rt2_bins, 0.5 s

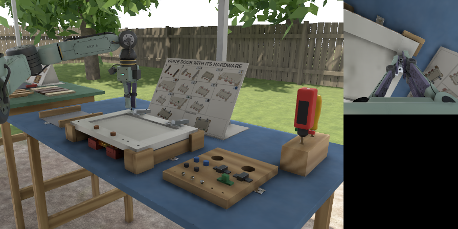R 760 144 104, 0 0 -100, 92 39 0, 8. Base. Camera 77 -779 360, 68 68 -26, 71 -71 0

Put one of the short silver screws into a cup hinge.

0 128 128 124 128 128 126 255 128 128 128
